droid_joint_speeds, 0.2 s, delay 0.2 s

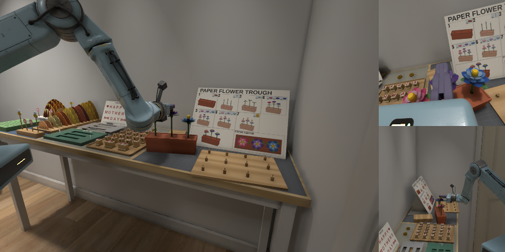R joints -11 52 -16 104 -14 -98 -125, 705 131 976, 70 71 3, 71 -70 3, 0. Torso joints 508. Camera 538 -556 1084, 33 91 -26, 94 -34 2

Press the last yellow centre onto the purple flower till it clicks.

[-0.02, -0.10, -0.03, 0.03, -0.05, 0.04, 0.04, 1.00, 0.003]
